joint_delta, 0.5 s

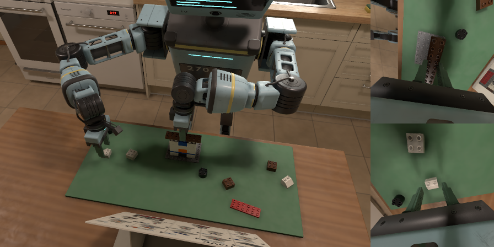R joints 111 60 -81 103 85 -92 -48, 511 -341 52, 0 0 -100, 100 1 0, 47. L joints 127 5 -88 91 -84 93 -3, 456 -54 126, 0 0 -100, 100 1 0, 25. Torso joints 352. Base. Camera 1080 52 843, -68 -11 -72, -17 99 1

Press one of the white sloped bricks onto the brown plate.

R500498482496497517500500 L484502488503486486500485 B500500500
